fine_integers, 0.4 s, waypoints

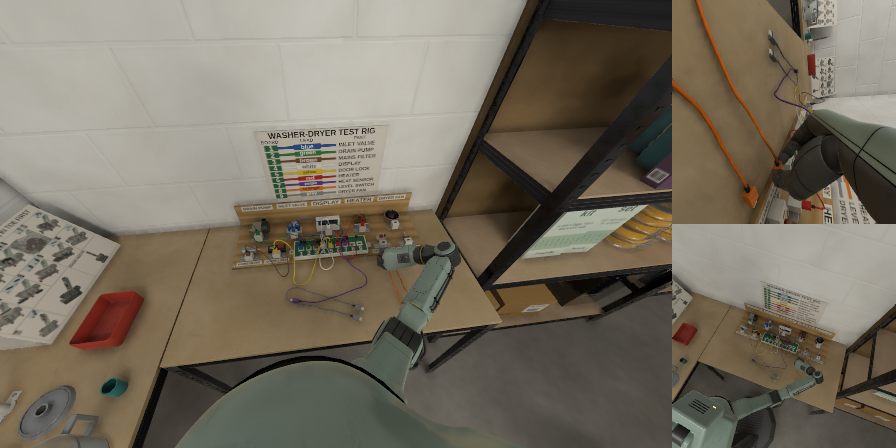R 568 -373 863, 70 -1 -72, 4 100 3, 1, tips 19 42 147, 22 71 149, 9 53 76, -13 51 67. Base. Head -17 46. Camera 107 -24 1627, 67 -20 -72, -29 -96 0
56844,-37250,86303,631,23695,137,149,1941,4150,14734,2175,7091,14883,859,5329,7567,-1336,5099,6744,0,0,0,-2960,8001

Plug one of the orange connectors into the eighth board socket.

57568,-35899,90028,4807,27047,-160,0,2167,5842,14216,2401,5439,14314,857,5321,7564,-1334,5180,6709,-2,0,0,-2957,8006
